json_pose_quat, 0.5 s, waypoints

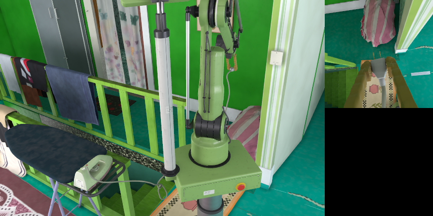R 607 -349 1161, 38 -28 -88, -62 -78 -2, 25. Camera -1053 367 1908, 86 -13 -50, -19 -98 -7
{"arm": {"position": [0.607, -0.349, 1.161], "rotation": [0.073, 0.915, -0.322, 0.231], "gripper": 0.025}}

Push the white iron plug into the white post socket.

{"arm": {"position": [0.566, -0.548, 1.172], "rotation": [0.099, 0.896, -0.359, 0.240], "gripper": 0.000}}
